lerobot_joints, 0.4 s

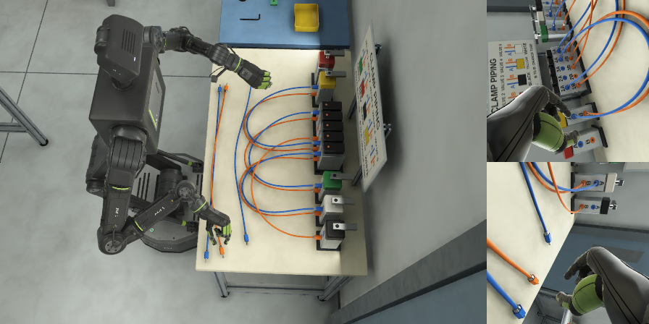R joints -22 40 -9 140 -27 -85 8, 324 -397 81, 7 -79 -61, 100 7 3, 13, tips 15 27 124, 15 66 125, 6 43 74, -10 40 66, -22 39 60. L joints 11 41 -19 135 18 -69 -31, 472 233 161, 66 42 -61, -54 84 0, 13, tips 15 -27 124, 15 -67 125, 6 -43 74, -9 -40 66, -22 -39 59. Torso joints 453. Base. Camera 441 -787 1607, -3 42 -91, 100 4 -1
{"right_j1.pos": -22.5, "right_j2.pos": 39.6, "right_j3.pos": -8.9, "right_j4.pos": 139.6, "right_j5.pos": -27.0, "right_j6.pos": -85.4, "right_j7.pos": 8.3, "right_grip.pos": 14, "right_thumb_x.pos": 14.6, "right_thumb_y.pos": 26.6, "right_thumb_z.pos": 124.3, "right_index_x.pos": 15.1, "right_index_y.pos": 66.1, "right_index_z.pos": 125.4, "right_middle_x.pos": 6.2, "right_middle_y.pos": 43.4, "right_middle_z.pos": 74.4, "right_ring_x.pos": -9.9, "right_ring_y.pos": 40.2, "right_ring_z.pos": 66.4, "right_little_x.pos": -21.5, "right_little_y.pos": 39.0, "right_little_z.pos": 60.0, "left_j1.pos": 11.3, "left_j2.pos": 41.3, "left_j3.pos": -18.7, "left_j4.pos": 134.6, "left_j5.pos": 17.8, "left_j6.pos": -68.6, "left_j7.pos": -31.4, "left_grip.pos": 14, "left_thumb_x.pos": 15.0, "left_thumb_y.pos": -26.7, "left_thumb_z.pos": 124.5, "left_index_x.pos": 14.9, "left_index_y.pos": -66.8, "left_index_z.pos": 125.2, "left_middle_x.pos": 6.4, "left_middle_y.pos": -43.4, "left_middle_z.pos": 74.0, "left_ring_x.pos": -9.5, "left_ring_y.pos": -40.1, "left_ring_z.pos": 65.6, "left_little_x.pos": -21.5, "left_little_y.pos": -39.1, "left_little_z.pos": 59.4, "t1.pos": 452.7, "forward.pos": 0.0, "left.pos": 0.0, "turn_left.pos": 0.0}

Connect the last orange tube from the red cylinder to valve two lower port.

{"right_j1.pos": -27.2, "right_j2.pos": 42.6, "right_j3.pos": -6.4, "right_j4.pos": 139.8, "right_j5.pos": -25.1, "right_j6.pos": -79.4, "right_j7.pos": 10.1, "right_grip.pos": 14, "right_thumb_x.pos": 14.6, "right_thumb_y.pos": 26.7, "right_thumb_z.pos": 124.7, "right_index_x.pos": 14.9, "right_index_y.pos": 66.4, "right_index_z.pos": 125.4, "right_middle_x.pos": 5.9, "right_middle_y.pos": 43.4, "right_middle_z.pos": 74.3, "right_ring_x.pos": -10.0, "right_ring_y.pos": 40.3, "right_ring_z.pos": 65.8, "right_little_x.pos": -21.3, "right_little_y.pos": 39.1, "right_little_z.pos": 59.8, "left_j1.pos": -3.1, "left_j2.pos": 33.2, "left_j3.pos": -21.3, "left_j4.pos": 141.6, "left_j5.pos": -10.9, "left_j6.pos": -77.0, "left_j7.pos": -19.5, "left_grip.pos": 14, "left_thumb_x.pos": 15.1, "left_thumb_y.pos": -26.8, "left_thumb_z.pos": 124.5, "left_index_x.pos": 14.7, "left_index_y.pos": -66.8, "left_index_z.pos": 125.2, "left_middle_x.pos": 6.4, "left_middle_y.pos": -43.7, "left_middle_z.pos": 73.3, "left_ring_x.pos": -9.5, "left_ring_y.pos": -39.3, "left_ring_z.pos": 65.0, "left_little_x.pos": -21.3, "left_little_y.pos": -39.1, "left_little_z.pos": 59.3, "t1.pos": 452.7, "forward.pos": 0.0, "left.pos": 0.1, "turn_left.pos": 0.0}
